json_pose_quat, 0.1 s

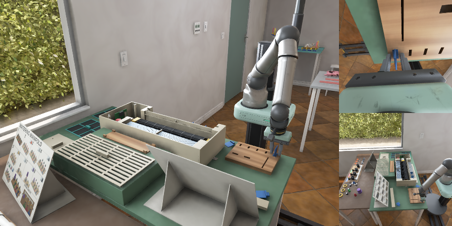R 398 230 30, -18 2 -98, 0 -100 -2, 26. Base. Camera 1522 414 688, -74 -54 -40, -58 82 -2
{"arm": {"position": [0.398, 0.230, 0.030], "rotation": [0.009, -0.996, 0.001, 0.088], "gripper": 0.026}, "base": [0.000, 0.000, 0.000]}

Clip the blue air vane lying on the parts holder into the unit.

{"arm": {"gripper": 0.000}}
